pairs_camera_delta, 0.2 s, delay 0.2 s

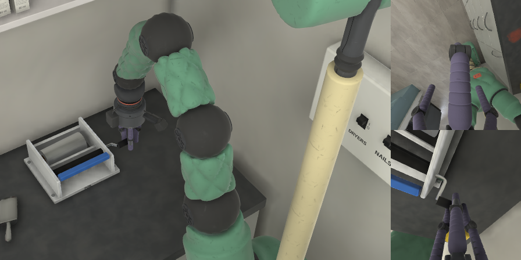R -177 30 1714, -7 69 72, -11 -72 68, 22. L -246 411 978, -6 70 71, -57 -61 55, 102. Camera 1334, 6 -70 -71

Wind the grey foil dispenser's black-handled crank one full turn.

R: position x=+0 y=+30 z=+26 rotation rx=-0.8 ry=+0.3 rz=-0.4 grip=-4 | L: position x=+0 y=+0 z=+0 rotation rx=+0.0 ry=-0.1 rz=+0.1
